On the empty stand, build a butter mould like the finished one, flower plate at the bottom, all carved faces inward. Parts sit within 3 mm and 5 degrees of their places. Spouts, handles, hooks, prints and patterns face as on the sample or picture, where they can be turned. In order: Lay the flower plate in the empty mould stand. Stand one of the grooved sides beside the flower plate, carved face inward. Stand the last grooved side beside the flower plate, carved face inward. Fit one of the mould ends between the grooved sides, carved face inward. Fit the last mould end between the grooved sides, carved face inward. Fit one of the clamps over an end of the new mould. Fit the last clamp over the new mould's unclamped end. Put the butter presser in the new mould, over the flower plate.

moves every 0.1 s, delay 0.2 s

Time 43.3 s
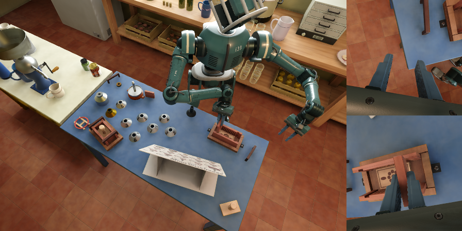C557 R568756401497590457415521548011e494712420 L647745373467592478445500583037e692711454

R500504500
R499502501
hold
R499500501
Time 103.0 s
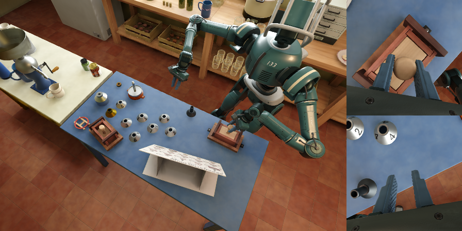C557 R500746462471592472429499571024e534688550 L579756393458591501501499600031e658713342

L500505500
L500505500
L500505500
L500505500
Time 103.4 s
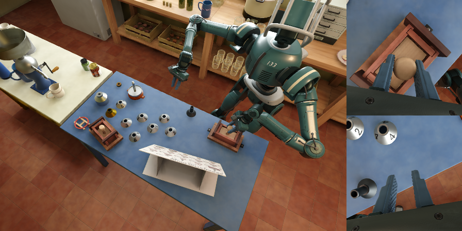C557 R500746462471592472429499571024e534688550 L579758393459591501501499600031e658714343

L500506500
L500506500
L500505500
L500505500
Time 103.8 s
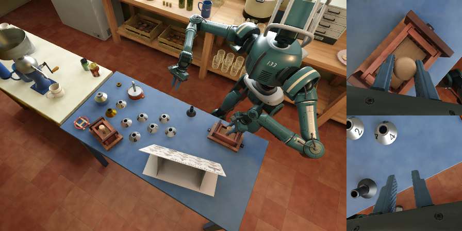C557 R500746462471592472429499571024e534688550 L579761393458591501501499600031e659715343

L500506500
L500506500
L500505500
L500504500
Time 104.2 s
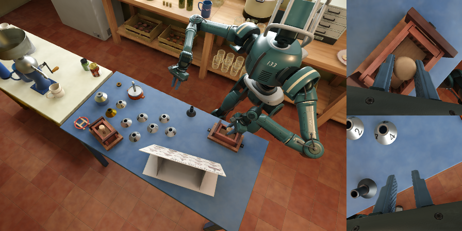C557 R500746462471592472429499571024e534688550 L579763393458591501501499600031e659716343

L500503500
hold
hold
L500500500500500500500
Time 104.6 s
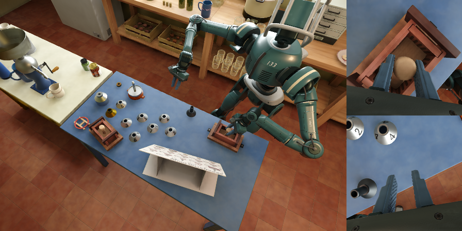C557 R500746462471592472429499571024e534688550 L578765394458591502502499600031e659716344

hold
hold
hold
L500500500500500500513
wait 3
L500496500
